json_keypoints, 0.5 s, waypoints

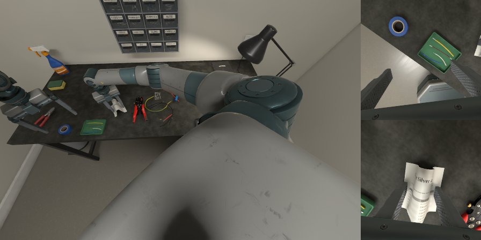R 732 -113 14, 0 0 -100, -27 -96 0, 59. L 729 138 170, 0 0 -100, 0 -100 0, 128. Camera 101 -48 692, 32 -36 -87, -74 -67 0
{"right": {"points": [732.0, -112.8, 133.7, 742.7, -75.1, 13.7, 721.8, -151.0, 13.7]}, "left": {"points": [729.4, 137.5, 290.1, 729.2, 63.6, 170.0, 729.0, 211.6, 170.2]}}

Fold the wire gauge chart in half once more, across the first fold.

{"right": {"points": [731.8, -113.1, 144.5, 739.7, -84.8, 24.5, 723.9, -141.6, 24.6]}, "left": {"points": [729.3, 137.5, 290.1, 729.2, 63.6, 170.1, 729.0, 211.6, 170.2]}}
